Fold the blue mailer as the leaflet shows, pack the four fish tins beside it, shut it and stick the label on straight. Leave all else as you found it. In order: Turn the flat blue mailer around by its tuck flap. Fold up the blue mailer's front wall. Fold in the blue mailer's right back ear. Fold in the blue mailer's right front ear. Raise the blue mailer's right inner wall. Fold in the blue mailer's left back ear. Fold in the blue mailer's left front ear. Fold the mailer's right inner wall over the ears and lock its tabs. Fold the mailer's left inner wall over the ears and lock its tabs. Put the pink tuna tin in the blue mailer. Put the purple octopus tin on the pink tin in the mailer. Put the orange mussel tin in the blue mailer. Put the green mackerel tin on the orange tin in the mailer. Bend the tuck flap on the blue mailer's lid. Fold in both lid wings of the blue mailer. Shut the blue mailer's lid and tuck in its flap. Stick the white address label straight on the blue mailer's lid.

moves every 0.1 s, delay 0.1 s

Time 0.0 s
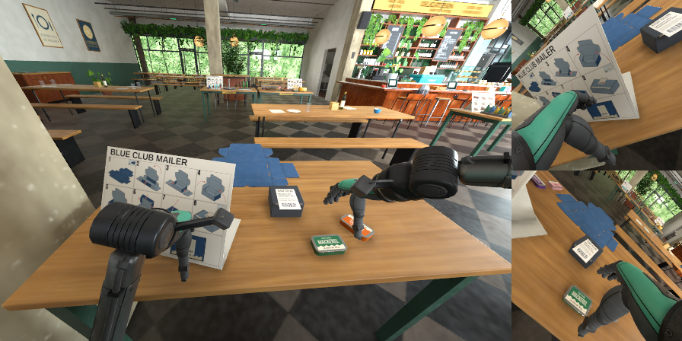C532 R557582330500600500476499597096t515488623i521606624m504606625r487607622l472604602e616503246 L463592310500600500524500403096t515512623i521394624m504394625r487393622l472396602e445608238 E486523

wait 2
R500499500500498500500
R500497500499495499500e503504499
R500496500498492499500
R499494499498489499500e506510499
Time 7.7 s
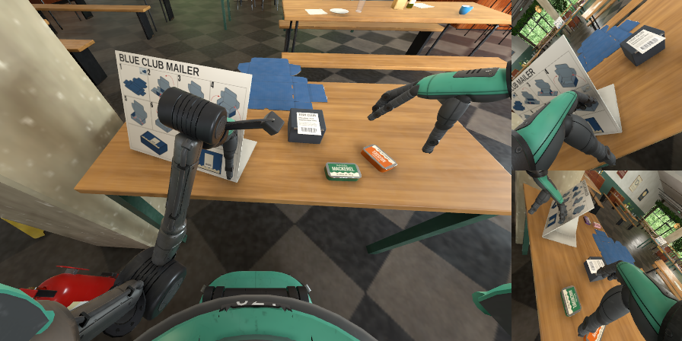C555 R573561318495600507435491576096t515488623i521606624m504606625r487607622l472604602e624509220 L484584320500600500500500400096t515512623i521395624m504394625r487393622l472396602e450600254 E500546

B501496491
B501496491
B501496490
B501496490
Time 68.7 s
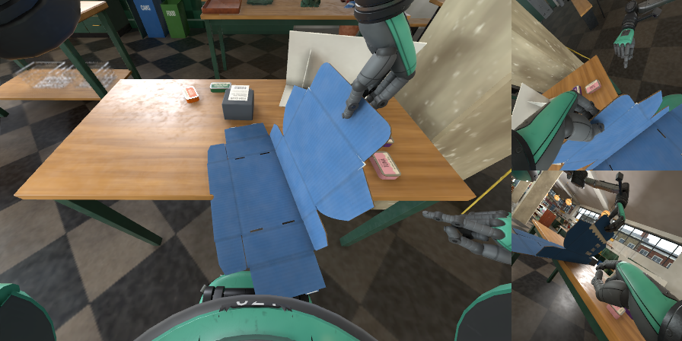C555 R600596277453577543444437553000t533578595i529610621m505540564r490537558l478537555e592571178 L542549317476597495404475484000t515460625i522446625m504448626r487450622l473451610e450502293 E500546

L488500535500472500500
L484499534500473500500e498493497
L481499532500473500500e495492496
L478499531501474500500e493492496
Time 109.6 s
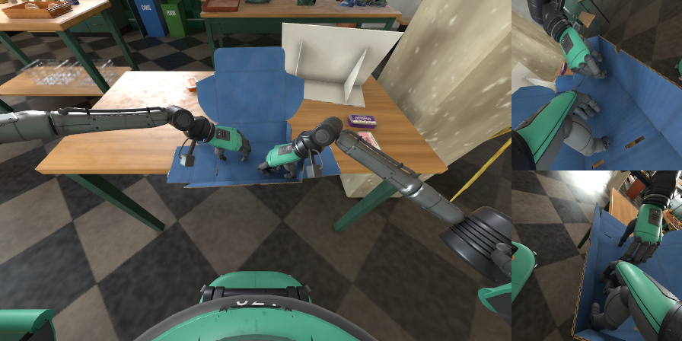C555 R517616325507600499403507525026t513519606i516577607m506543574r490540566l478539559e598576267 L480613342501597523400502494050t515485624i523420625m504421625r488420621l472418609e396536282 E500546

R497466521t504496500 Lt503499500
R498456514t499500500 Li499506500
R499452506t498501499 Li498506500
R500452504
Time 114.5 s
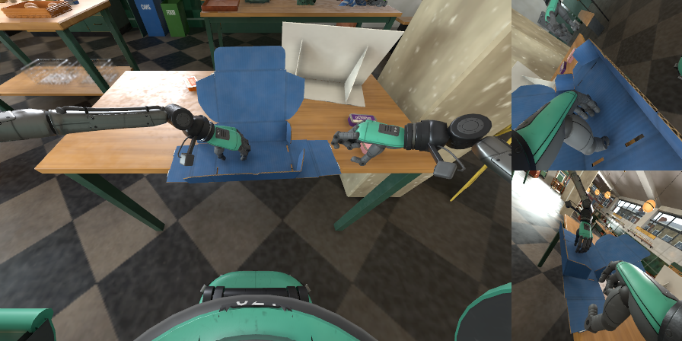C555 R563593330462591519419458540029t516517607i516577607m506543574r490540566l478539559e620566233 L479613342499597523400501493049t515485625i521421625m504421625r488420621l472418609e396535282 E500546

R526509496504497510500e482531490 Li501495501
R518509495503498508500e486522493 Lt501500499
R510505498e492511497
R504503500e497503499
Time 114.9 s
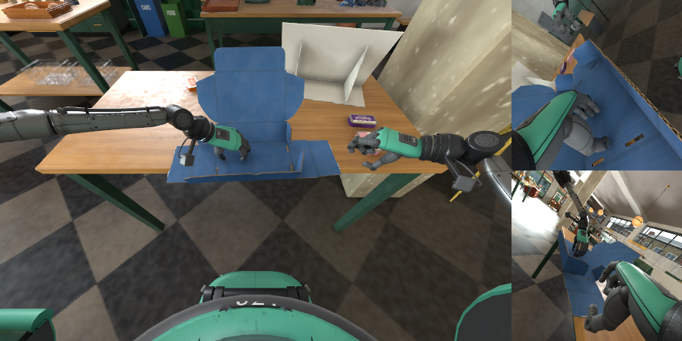C555 R571596328452585522423447535029t516517607i516577607m506543574r490540566l478539559e614576229 L479613342500597523400501493049t515485624i521421625m504421625r488420621l472418609e396535282 E500546

Re500500501 Lt501500500i501494501
R500500501500500500500
hold
R500501502
R501512502500499501500
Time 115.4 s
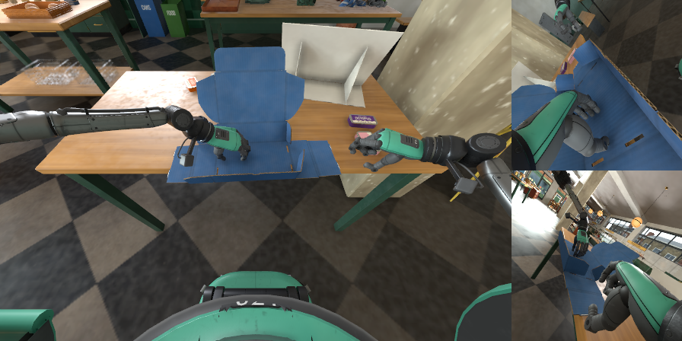C555 R571596328452585522423447535029t516517607i516577607m506543574r490540566l478539559e614576229 L479613342500597523400502493049t515485624i521421625m504421625r488420621l472418609e396536282 E500546

R503527503501497503500
R505538505502495506500
R508541507503493508500 Lt501501501i501494501
R506540508503492509500
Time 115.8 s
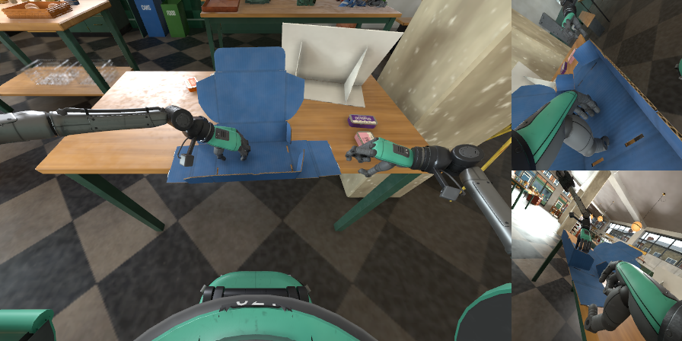C555 R573608329444580521425440529029t516517607i516577607m506543574r490540566l478539559e609582234 L479613342500597523400502493049t515485624i521421625m504421625r488420621l472418609e396536282 E500546

R501538509503493509500
R487527510502495506500 Li501493500
R473513511501497503500e489508512
R463502509e492506503
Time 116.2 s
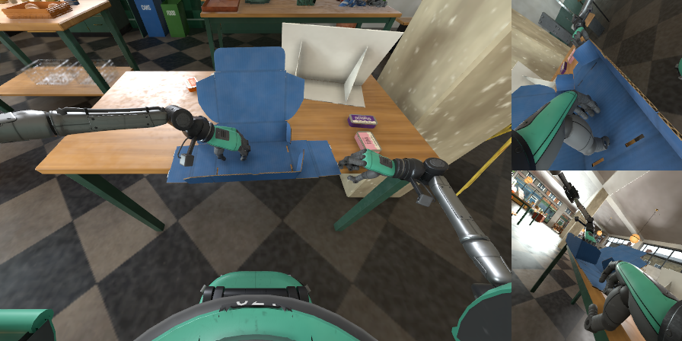C555 R568619332435574519429433521029t516517607i516577607m506543574r490540566l478539559e602587242 L479613342500597523400501493049t515485625i521421625m504421625r488420621l472418609e396535282 E500546

R461499505e493507497
R471499502
R486500501 Lt500502500i501493501
hold
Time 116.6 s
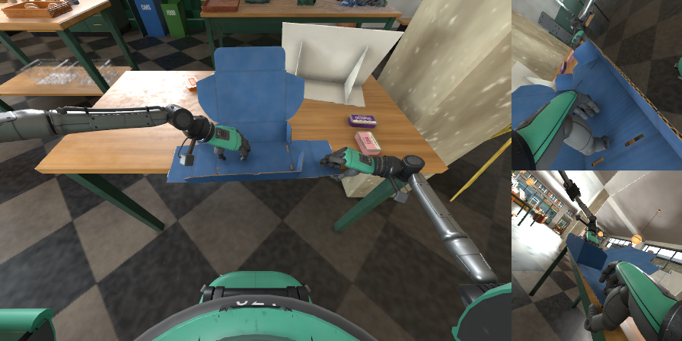C555 R556618333436574519429433521029t516517607i516577607m506543574r490540566l478539559e600589242 L479613342499597523400501493049t515485625i521421625m504421625r488420621l472418609e396535282 E500546

hold
Lt500502500
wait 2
R501501501 Lt500503500
hold
R501501501 Li501492500
hold
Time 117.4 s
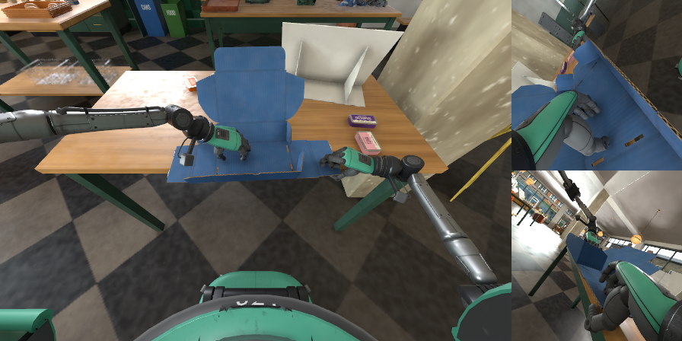C555 R557618333435574519429433521029t516517607i516577607m506543574r490540566l478539559e600589241 L479613342500597523400502493050t515486624i521421625m504421625r488420621l472418609e396535282 E500546

hold
R497486502499497496500
R494471503498493493500
R491465506498490490500
R488469508498489489500
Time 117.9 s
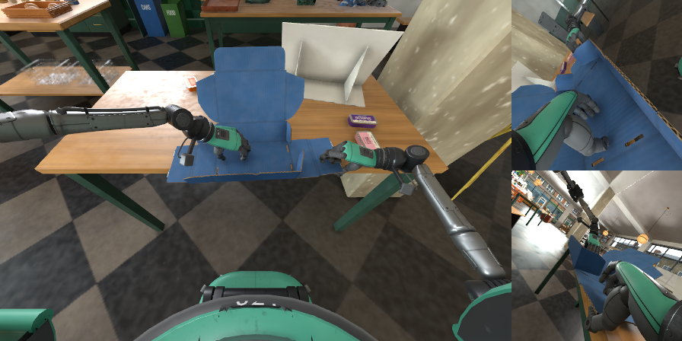C555 R555610334441579513422439516029t516517607i516577607m506543574r490540566l478539559e603585245 L479613342500597523400501493050t515486624i521421625m504421625r488420621l472418609e396535282 E500546

R484470510498489492500
R482468511499490496500t499501499
R477468511499491499500
R474470511500492500500
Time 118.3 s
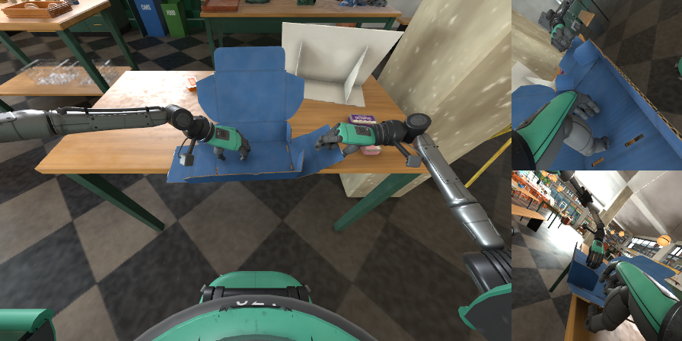C555 R548597337446584504416446506029t516517607i516577607m506543574r490540566l478539559e602581256 L479613342500597523400501493050t515486624i521421625m504421625r488420621l472418609e396535282 E500546

R471473511500493501500
R469476511500495501500 Li501492501
R467479509500496500500e488495520
R464484507500497500500e488496518
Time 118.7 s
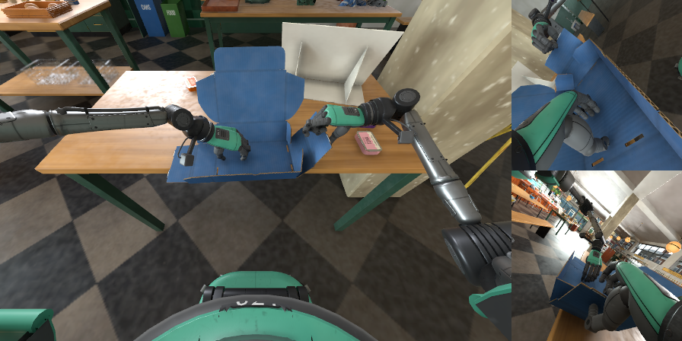C555 R536587340445584499416445499028t516517606i516577607m506543574r490540566l478539559e597579265 L479613342500597523400501493050t515486624i521421625m504421625r488420621l472418609e396535282 E500546

R462489506
R460495505 Li502491501
R460502505
R463509505 Lt501502500
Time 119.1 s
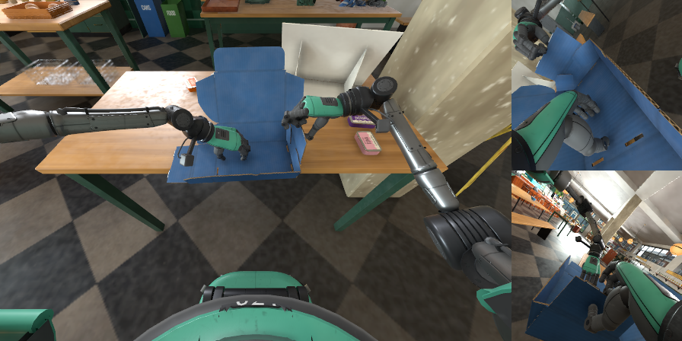C555 R521584342446584499416446497030t517516607i516577607m506544575r490540566l478539559e591579271 L479613342500597523400502493051t515487624i521421626m504421625r488420621l472418609e396535282 E500546

R476509505
R490506503t498501499
hold
hold
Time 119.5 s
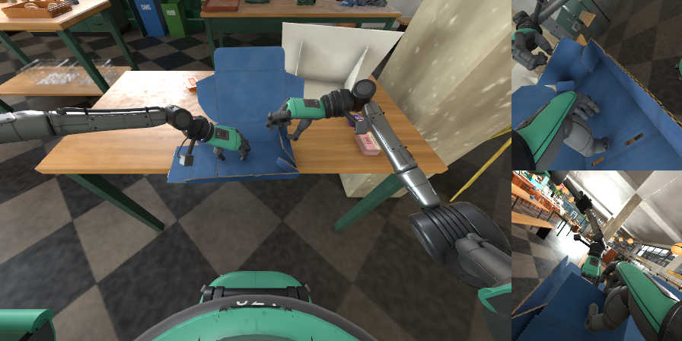C555 R514586342445584499416445498028t515518606i516577607m506543574r490540566l478539559e588581272 L479613342500597523400502493052t515487624i521421626m504421625r488420621l472418609e396536282 E500546

Lt501500500
Rt500499500
Lt500499500
Li501492500
hold
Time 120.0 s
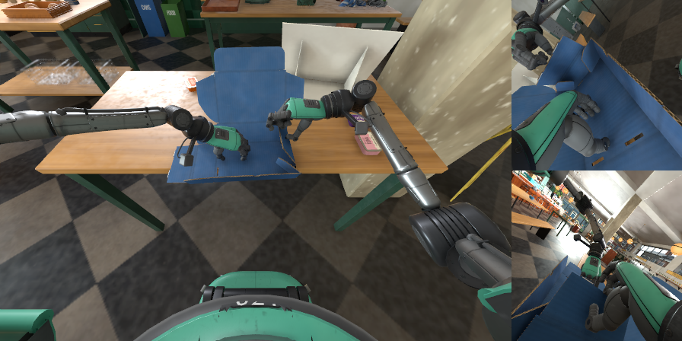C555 R514586342445584499416445498028t515518606i516577607m506543574r490540566l478539559e588581272 L479613342500597523400502493051t515487624i521420626m504421625r488420621l472418609e396536282 E500546

Lt500499500
Lt501499500
Rt501499500 Lt501498500i502493500
hold
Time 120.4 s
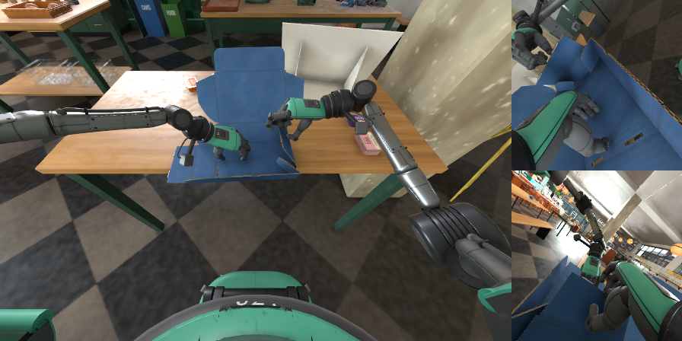C555 R514586342445584499416445498028t515518606i516577607m506543574r490540566l478539559e588581272 L479613342500597523400502493051t515487624i521420625m504421625r488420621l472418609e396536282 E500546

R509499501t501498500
R526495499
R541495499 Li501494501
R547498499500500500500t500499500 L500509499t500498501
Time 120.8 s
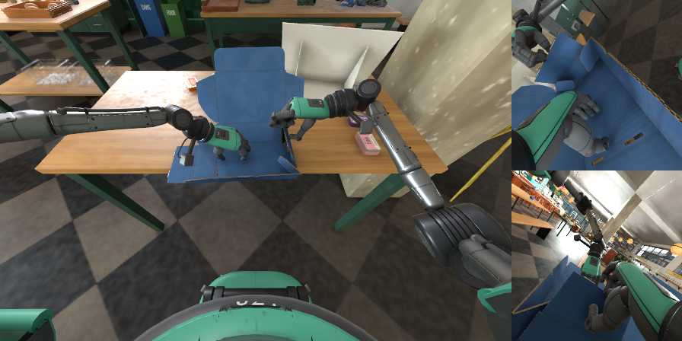C555 R521585342445584499416445498029t516516607i516577607m506543574r490540566l478539559e592580270 L479613342500597523400501493051t515486624i521419625m504421625r488420621l472418609e396535282 E500546

R546499502501500498500t500501500 Li501495501
R544495507503500497500
R541488512505500495500m500500501
R539483514505500493500e513478508 Lt501497500
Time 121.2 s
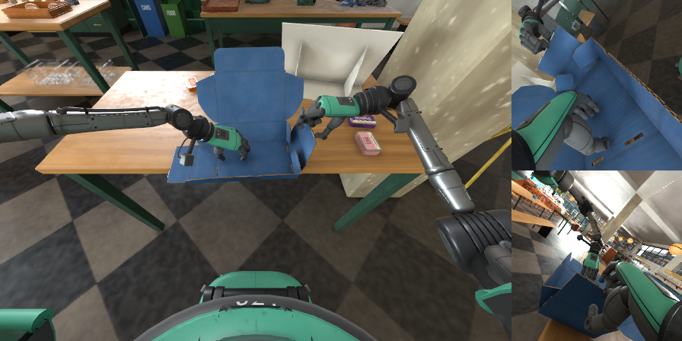C555 R539583343447585502415447496028t516517607i516577607m506543574r490540566l478539559e598576269 L479613342500597523400501493051t515486625i521420625m504421625r488420621l472418609e396535282 E500546

R526479512504500489500
R508477508503501485500
R495482504502501486500 Lt500497499i501495500
R494491502
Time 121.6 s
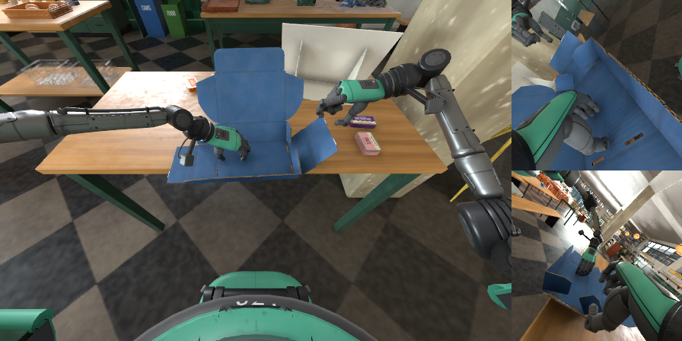C555 R547575347462592507408462494028t516517607i516577607m506543575r490540566l478539559e601568273 L479613342500597523400501493051t515486625i521420625m504421625r488420621l472418609e396535282 E500546

R498498501
Li502497501
hold
hold
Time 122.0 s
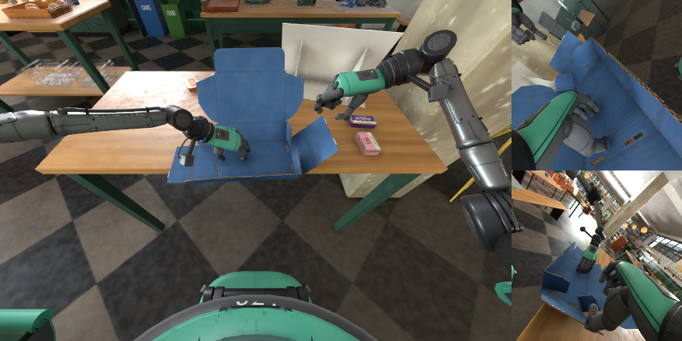C555 R547573347465593508406466494028t516517607i516577607m506543575r490540566l478539559e601567273 L479613342500597523400502493049t515485624i521420625m504421625r488420621l472418609e396536282 E500546

Rt500498504i499503506
Rt502491512i498511514 Lt501499500
Rt501481516i499521515
Rt497475511i500523508 Lt501500500
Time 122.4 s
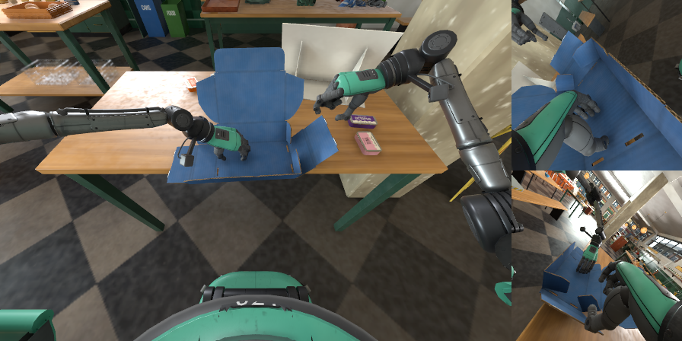C555 R547574347465593508406466494038t517511616i514586619m506543575r490540566l478539559e601567273 L479613342500597523400502493048t515484624i521421625m504421625r488420621l472418609e396536282 E500546

Rt499481504i501514502
Rt499490500i501506500 Li501496501
Lt501501501
Rt499499500
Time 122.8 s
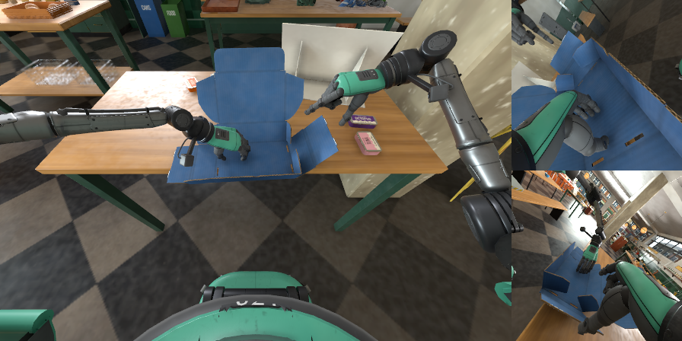C555 R547574347465593508406466494071t516488623i515606623m506543575r490540566l478539559e601567273 L479613342500597523400502493049t515484624i521421626m504421625r488420621l472418609e396536282 E500546

hold
R498500502499501498500t500503501i500496501 Li501495500
R489498503498502494500t500509501i500491502 Lt501502500
R481496504497503490500t500512501i500489501
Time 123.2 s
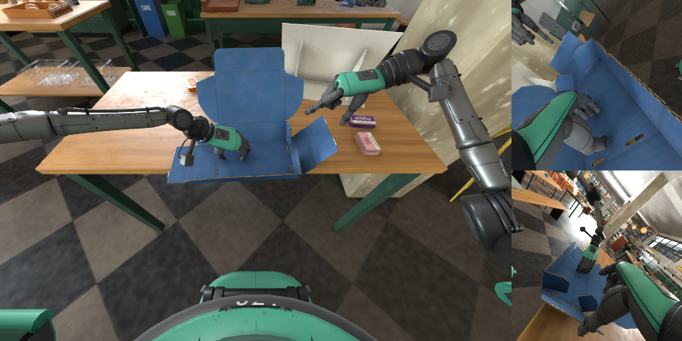C555 R546573347467594507406467495068t515490624i515603625m506543575r490540566l478539559e600567274 L479613342500597523400502493048t515484625i521421626m504421625r488420621l472418609e396535282 E500546

R477495505496504488500t500512500i500487500
R478494505496505487500t500511500i500488500 Lt501502500
R478494505497505487500t500512500i500488500 Lt501503500
R477495505497505487500i500493500m500500499
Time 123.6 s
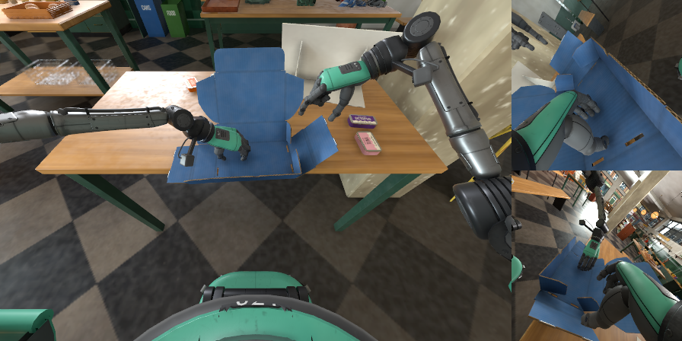C555 R538571348483599504401483502045t515505624i515587625m506543575r490540566l478539559e596562280 L479613342500597523400501493049t515484624i521421625m504421625r488420621l472418609e396535282 E500546

R475496505497505487500t500506500i500495500
R474498504497504488500t500501500 Lt501503500
R473502503497503489500t500503500i500496500
R472508503498503492500t500503500 Lt501504500
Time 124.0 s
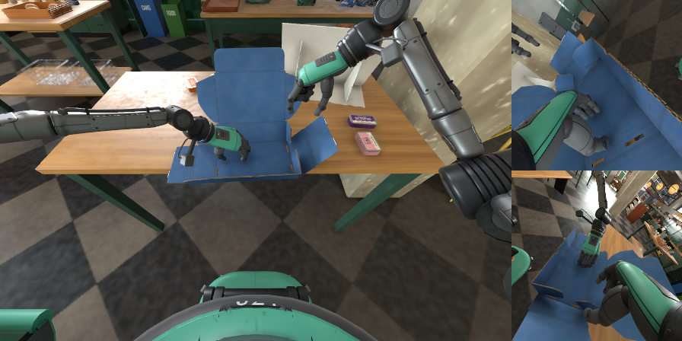C555 R529570349501600501400501508034t515512625i515580625m506543574r490540566l478539559e589558287 L479613342500597523400502493049t515485624i521421625m504421625r488420621l472418609e396536282 E500546

R473513501499502495500t500504500
R475516500t500504500i500496500
R477518500t500499500i499500500
R480517500500500500500t500501500 L498503500
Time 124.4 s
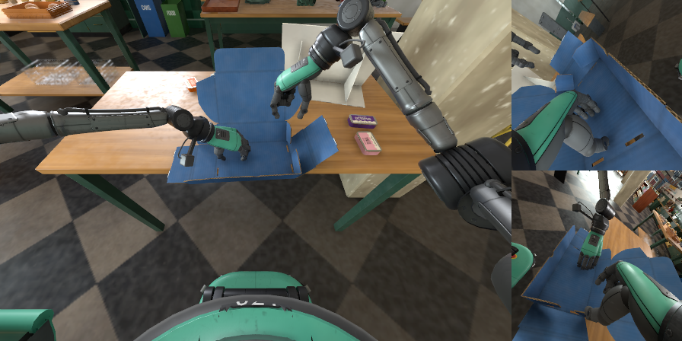C555 R518575349507600499401507511028t515517625i515576625m506543574r490540566l478539559e583560289 L479613342500597523400502493050t515486624i521421625m504421625r488420621l472418609e396536282 E500546

R488510500i500501500 L498485503499498502500i501494501
Rt500501500 L499464506499495501500t501501501
L499447509500493500500t500498500i500501500e496474496
R499505499 L495447505498492499500i499504499e494474493
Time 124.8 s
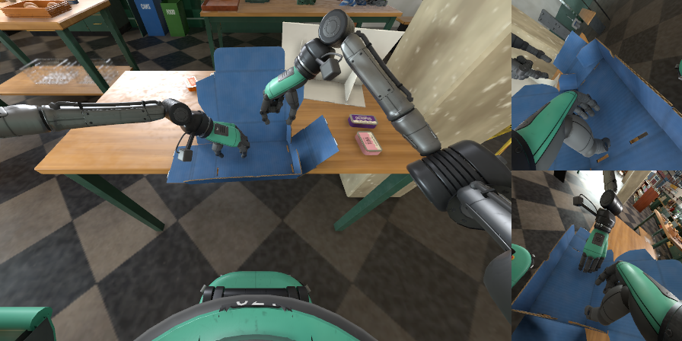C555 R514578349507600499401507511028t515517625i515577625m506543574r490540566l478539559e582561289 L479605343498598522401501489055t516488625i522415626m504421625r488420621l472418609e395530280 E500546

R494524499 L487455501495487496500t499498500i499505500
R489543499 L479467497492482493500i499503500
R487552498 L474479494491479491500
R488552498 L473487491490479490500
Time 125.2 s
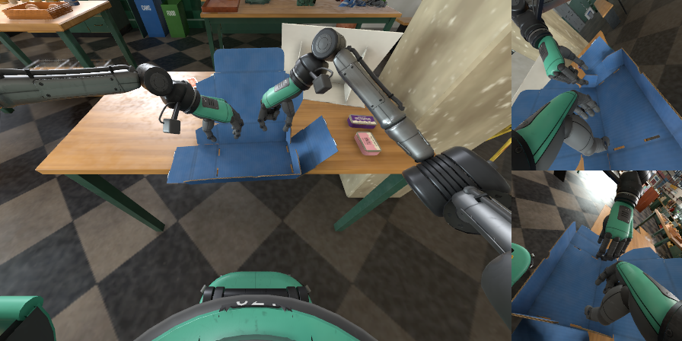C555 R511590349507600499401507511028t515517625i515577625m506543574r490540566l478539559e580566287 L473589343501599515405506470050t515486625i521420626m504421625r488420621l472418609e388525273 E500546

R491553498e497517492 L472492489490479489500
R495549499 L472494489490479489500
R498536500 L472495489490479489500
R499522500 L472495489489479490500
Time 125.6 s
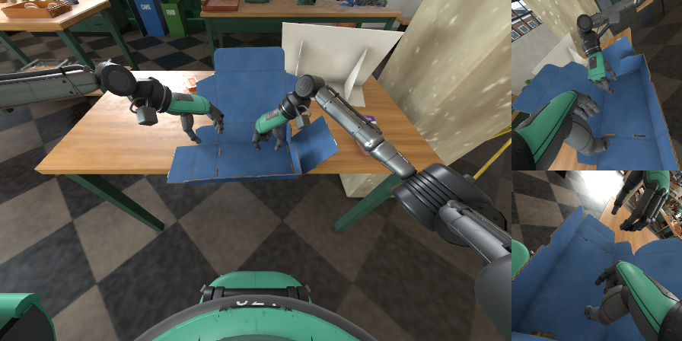C555 R508609348507600498401507510028t515517625i515577625m506543574r490540566l478539559e579572284 L463585339513599504420513442050t515486625i521421626m504421625r488420621l472418609e380526261 E500546

R500517499 L472496489489479490500
R501517499 L472496489490479490500
R503517499 L471496489490479489500
Ri500504502 L471496490489480489500
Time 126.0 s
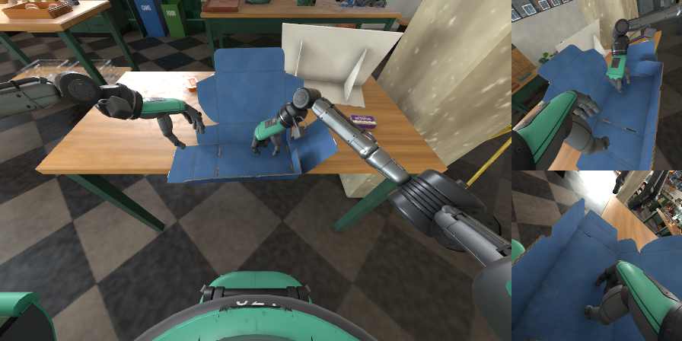C554 R507612349505600500401505511027t515517625i515573624m506543574r490540566l478539559e579573284 L452583334528596496442514420050t515486625i521421626m504421625r488420621l472418609e374530249 E500546

R504516499i500505502 L472496491489480490500
Ri500506502 L476497492491482491500
Ri500507502 L485498496494489495500
Ri500508502 L495500500497496498500
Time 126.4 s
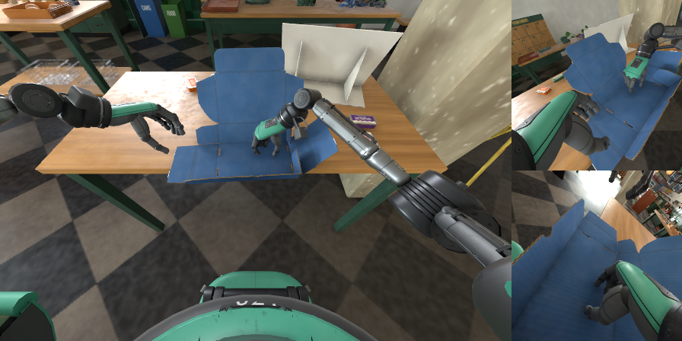C555 R507612349504600500401503511026t515517625i515573624m506543574r490540566l478539559e579574284 L442581330542590494467509406050t515486625i521421626m504421625r488420621l472418609e372532237 E500546

Ri500508502 L500501503
Ri500509502 L500501503500500500500
hold
Ri499510502 L500501502
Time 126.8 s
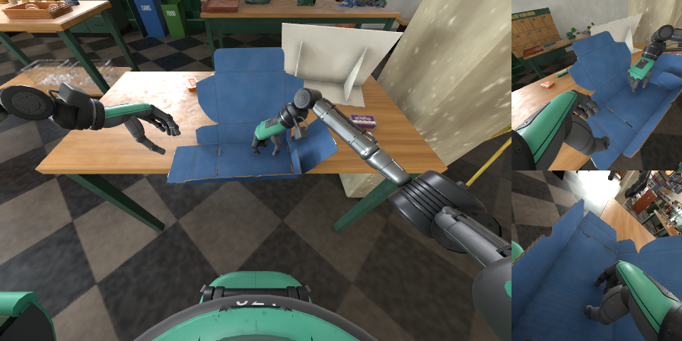C555 R507612349503600500401503511027t515517625i515574625m506543574r490540566l478539559e579573284 L441581330543590493469508405050t515486625i521421626m504421625r488420621l472418609e371532237 E500546

Ri499510501 Lt500501500i500498500m500502499
Ri499511501 Lt500508501i499490501m500515492r500508498l501503500
Ri499512501 Lt500517500i497483500m501527478r501527485l503520496
Lt500521499i495482499m502531463r502539460l506540478
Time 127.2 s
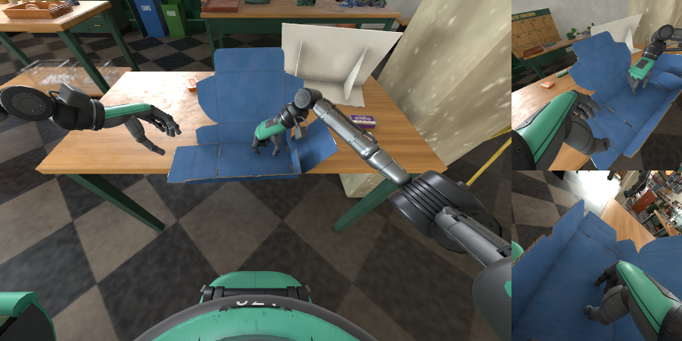C555 R507612349503600500401503511027t515517625i515574625m506543574r490540566l478539559e579574284 L442581330543590493468508405055t515494625i519410627m504437616r488432617l474425609e371532237 E500546

Lt501517498i496484497m502519460r502528453l505537461
Ri500513501 Lt500511498r501511464l502519460
Ll501503474
Ri500514501 Lm500500496r500500495l500500489
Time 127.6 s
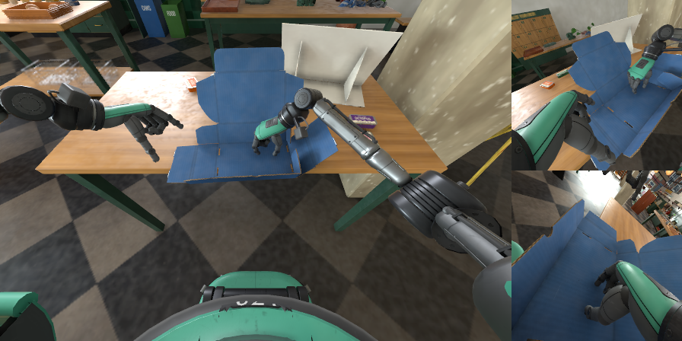C555 R507612349503600500401503511027t515517625i515574625m506543574r490540566l478539559e579574284 L442581330543590493468508405071t515512623i516395624m506456576r490460568l478461564e371532237 E500546

Ri499514500 Lr500500498l501500496
hold
Ri499515500 Lr500499499l501500499
Ll500500499
hold
Ri499515501
L498502506499499499500t500497501i499509502
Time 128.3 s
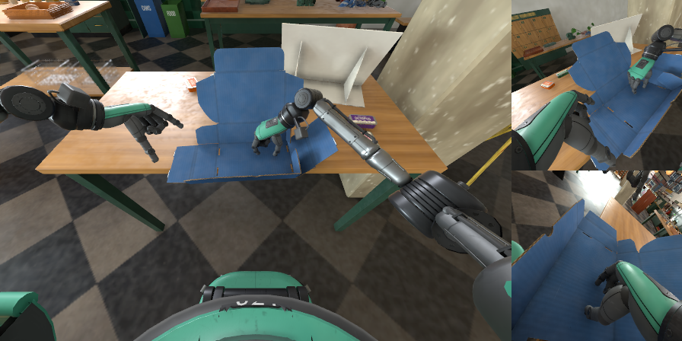C555 R508612349503600500401503511028t515517625i515576625m506543574r490540566l478539559e579574284 L442581330543590493468508405072t515513623i516395624m506456574r490460566l479461560e371532237 E500546

L493509521498493496500t500492502i499514502
Ri499515501 L487517538497487491500t500489501i500516496
Ri499515501 L484523548497484489500t500488501i500512493e505496527
L483524550497483488500t500491498i500510486e508496531
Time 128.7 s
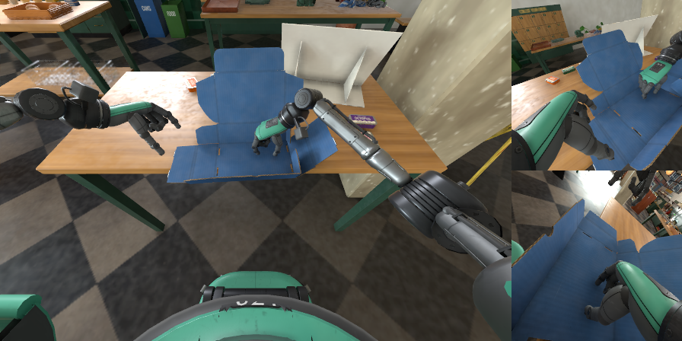C555 R508612349503600500401503511028t515517625i515576625m506543574r490540566l478539559e579574284 L438586341552585497483507402051t515501625i515414621m506456574r490460566l478461560e373532244 E500546

Ri499516501 L482522550497482488500t500491493i501509486
R501517499 L482523550496482488500t500489486i500503493
Ri499517501 L483523550497482489500t501489484i501503496
L484525550497483489500t500494495i500501499
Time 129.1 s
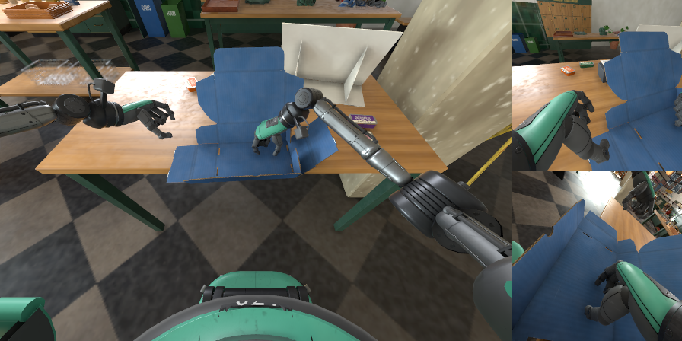C555 R508612349503600500401503511028t515517625i515576625m506543574r490540566l478539559e579573284 L432593360565576507507503400033t516487612i516421609m506456574r490460566l478461560e377532257 E500546

L488528549498487492500t499497503i501507497m500500498r500500498l500500499
L493531549498492495500t500498497i500500499m500501500r500501500l501500500
Ri499518500 L499533549t500496496i500503499m500501500r500500499l501500499
L505533545500498500500t500502496i500497501m500500501r500500501l500500501
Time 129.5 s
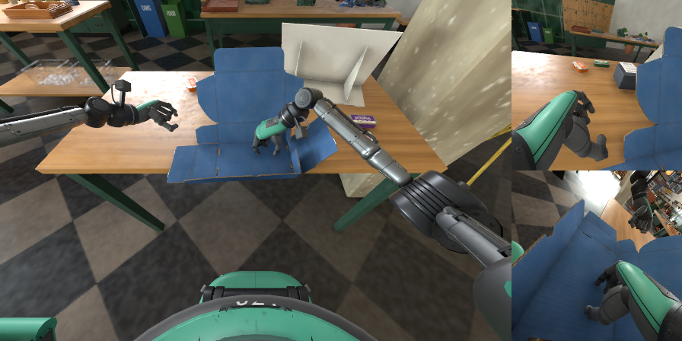C555 R508612349503600500401503511028t515517625i515576626m506543574r490540566l478539559e579573284 L429602376570571513519499402027t516483610i516425607m506457574r490460565l479461559e383539267 E500546

L521528532t499502500i500500501
Ri499518499 L538521518t500501498i499498500
L550513506500499500500i500499500
Ri499519499 L550507500l501500500
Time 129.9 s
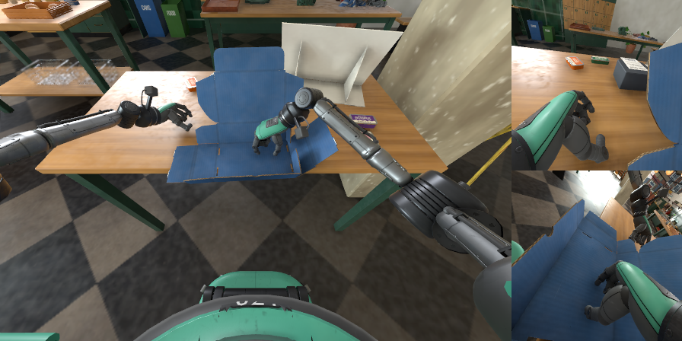C555 R508612349503600500401503511028t515517625i515576625m506543574r490540566l478539559e579573283 L442612387569571514520500402029t516483607i516423607m506456574r490460566l478461560e396548280 E500546

L533504499
L513503501
hold
L499502502500500500500
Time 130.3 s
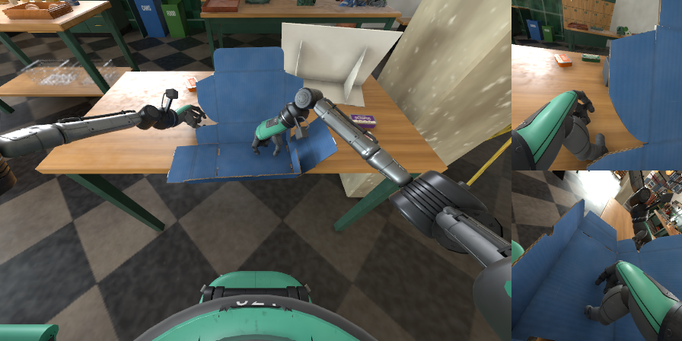C555 R508612349503600500401503511028t515517625i515577625m506543574r490540566l478539559e579574284 L450613386569571514520500402028t516483607i516423608m506456574r490460566l479461560e398545283 E500546

hold
hold
Ri499518501 L499494491500500497500
L500486481500500494500
L506484475497497493500
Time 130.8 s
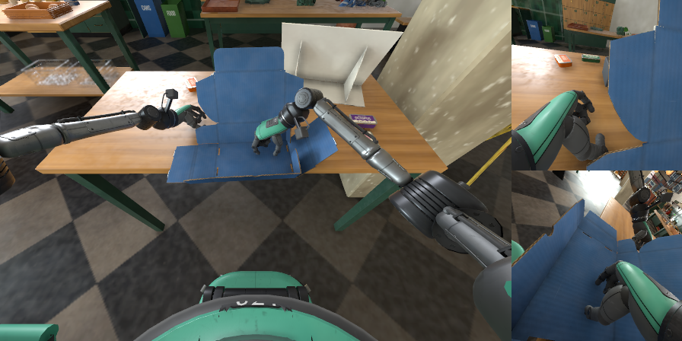C555 R508612349503600500401503511028t515517625i515576625m506543574r490540566l478539559e579573283 L450611383571569515520500402028t516483607i516423608m506456574r490460566l479461560e394543280 E500546

L516489475493495492500
L524493479491492490500
L528498482489491489500
L529502485488493489500t502501500
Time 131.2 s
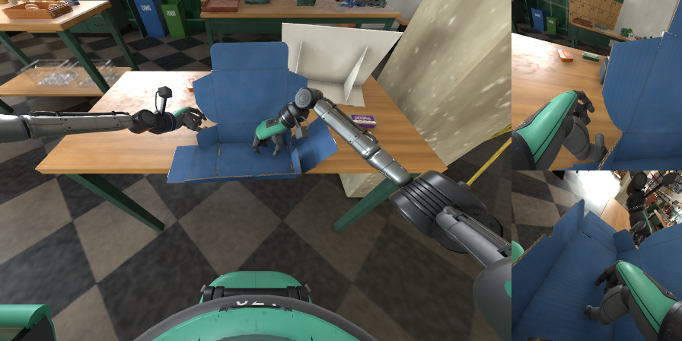C555 R508612349503600500401503511028t515517625i515576626m506543574r490540566l478539559e579573284 L457606374577562516528489405028t515483606i516423608m506456574r490460566l479461560e394528281 E500546

Ri498519500 L527505487488497490500
Ri498519499 L518506492492500493500
L509503498496500497500
hold
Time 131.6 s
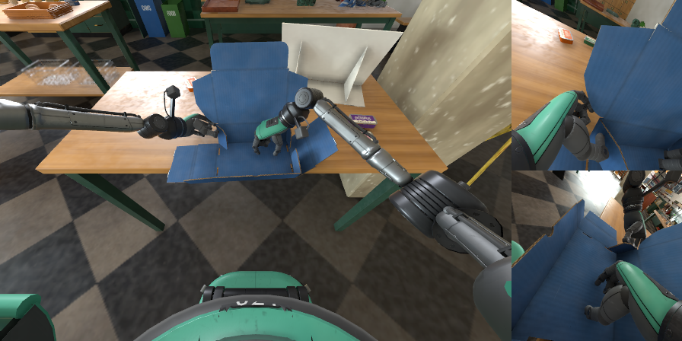C555 R508612349503600500401503511028t515517625i515576626m506543574r490540566l478539559e579574284 L466606368583554512530474408028t517483607i516423608m506456574r490460566l479461560e396526283 E500546

hold
Ri499520500
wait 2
L499504504t499500500
L499505504
